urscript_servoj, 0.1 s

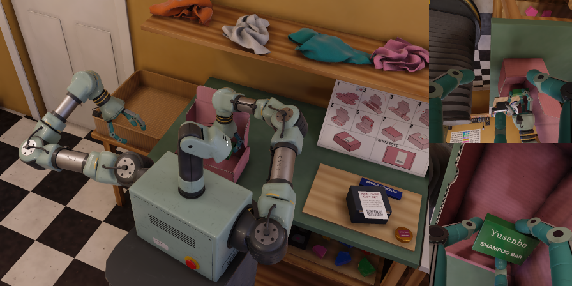R joints 107 -14 -109 74 138 -88 99, 446 163 87, 0 -1 -100, 99 14 0, 56, tips 0 -35 146, 26 17 146, -36 22 146. L joints 129 110 -101 116 161 -119 -79, 272 441 177, 23 -54 -81, 76 62 -20, 82, tips 0 49 147, 42 -24 147, -43 -25 147. Torso joints 238. Base. Camera -558 -426 1237, 61 38 -69, 54 -84 2
servoj([1.8588, -0.2405, -1.9016, 1.2869, 2.4157, -1.5300, 1.7300]) # right
rq_move(154) # right
set_thumb([0.000, -0.035, 0.146]) # right
set_index([0.026, 0.017, 0.146]) # right
set_middle([-0.036, 0.022, 0.146]) # right
servoj([2.2486, 1.9175, -1.7697, 2.0319, 2.8092, -2.0818, -1.3822]) # left
rq_move(108) # left
set_thumb([0.000, 0.049, 0.147]) # left
set_index([0.042, -0.024, 0.147]) # left
set_middle([-0.043, -0.025, 0.147]) # left
set_torso([0.238])
set_base([0.000, 0.000, 0.0000])

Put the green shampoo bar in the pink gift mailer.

servoj([1.7676, -0.2500, -1.9458, 1.2906, 2.3091, -1.4584, 1.7210]) # right
rq_move(180) # right
set_thumb([-0.001, -0.029, 0.144]) # right
set_index([0.012, 0.014, 0.142]) # right
set_middle([-0.014, 0.013, 0.140]) # right
set_index([0.043, -0.024, 0.146]) # left
set_base([0.000, 0.000, -0.0001])
